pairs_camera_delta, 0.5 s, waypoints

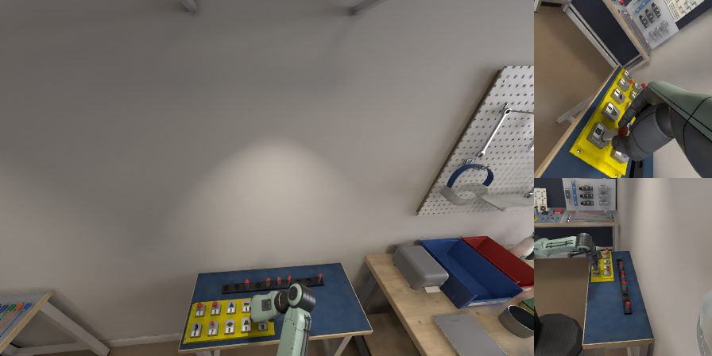R -20 559 721, -4 69 72, -100 0 -5, 8, tips 20 37 148, 21 74 150, 9 54 76, -14 51 68. Base. Head -5 31. Camera 921, 0 -85 -52

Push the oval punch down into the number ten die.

position x=+0 y=+11 z=+7 grip=-8 thumb thumb_x=+1 thumb_y=+10 thumb_z=-3 index index_x=+2 index_y=-10 index_z=-3 middle middle_x=+0 middle_y=+0 middle_z=+0 ring ring_x=+0 ring_y=+0 ring_z=+0 | base forward=+0 left=+0 turn_left=+0.0
